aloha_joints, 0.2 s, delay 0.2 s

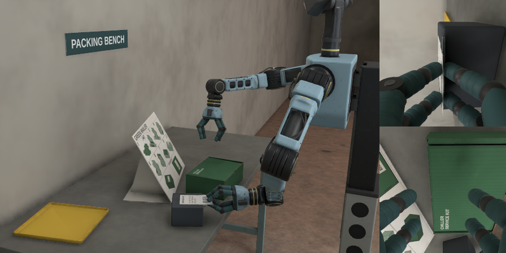R joints 72 28 -81 82 82 -79 -128, 522 -71 973, 0 20 -98, -100 0 0, 52, tips 19 -34 131, 19 34 131, -19 33 131, -19 -33 131. L joints 14 47 -89 99 -60 -97 128, 378 290 856, 91 41 -9, -8 -4 -100, 0, tips 18 7 132, 19 -7 132, -19 -7 132, -19 7 131. Torso joints 792. Base. Camera -101 1591 1493, 38 -89 -26, -92 -40 2
[0.243, 0.827, -1.554, 1.724, -1.051, -1.691, 2.238, 0.00, 0.018, 0.007, 0.132, 0.019, -0.007, 0.132, -0.019, -0.007, 0.132, -0.019, 0.007, 0.131, 1.263, 0.493, -1.414, 1.430, 1.425, -1.377, -2.232, 0.47, 0.019, -0.034, 0.131, 0.019, 0.034, 0.131, -0.019, 0.033, 0.131, -0.019, -0.033, 0.131, 0.792, 0.000, 0.000, 0.000]

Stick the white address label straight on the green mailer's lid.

[0.245, 0.851, -1.551, 1.774, -1.052, -1.700, 2.214, 0.00, 0.018, -0.005, 0.125, 0.019, 0.010, 0.122, -0.019, 0.011, 0.121, -0.019, -0.010, 0.122, 1.263, 0.494, -1.414, 1.432, 1.425, -1.377, -2.231, 0.47, 0.019, -0.034, 0.131, 0.019, 0.034, 0.131, -0.019, 0.034, 0.131, -0.019, -0.034, 0.131, 0.792, 0.000, 0.000, 0.000]
